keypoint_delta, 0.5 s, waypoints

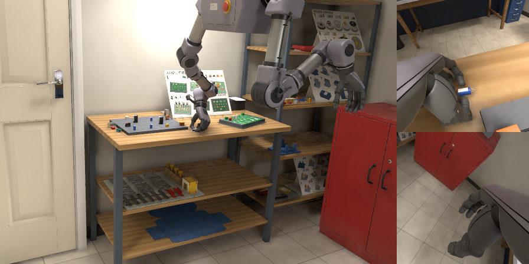R 563 281 1447, -15 98 -15, 85 21 49, 60, tips 15 9 125, 24 84 126, 5 84 125, -14 85 122, -36 84 110. L 11 567 2010, -39 90 -17, -59 -10 80, 10, tips 16 -29 108, 23 -65 109, 5 -43 74, -11 -40 66, -27 -38 60. Base. Camera 564, 2 27 96, 100 -6 0

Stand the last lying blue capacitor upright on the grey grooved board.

R500500500496499499504500503t500500500i500500500m500499500r500501500l500500500 L500503499505500496496499508t500496500i500507501m500500500r500500499l500500500 B500500500
